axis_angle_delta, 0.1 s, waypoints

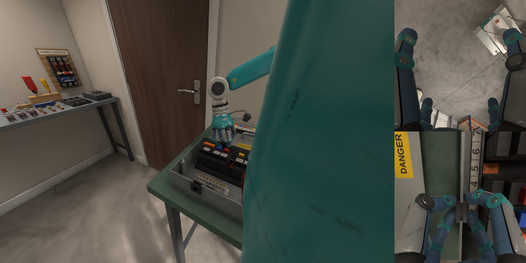R 239 -501 67, -23 1 -97, 68 72 -15, 20, tips 0 -15 122, 19 0 123, 0 19 123, -15 0 122. L 494 218 447, 0 0 -100, 0 -100 0, 126, tips 0 73 123, 73 0 123, 0 -73 123, -73 0 123. Base. Head -60 30. Camera 121 -78 367, 43 -75 -50, -87 -50 0

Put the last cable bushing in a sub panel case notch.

right position: -0.1 0.0 -0.2; rotation: -0.54 -0.75 0.38 0.4; gripper: 3.6; thumb: 0.0 -1.0 0.2; index: 0.6 0.0 0.0; middle: 0.0 0.7 0.0; ring: -1.1 0.0 0.2
left position: 0.1 0.0 0.0
base: 0.1 0.0 0.0
head: 0.8 -0.1
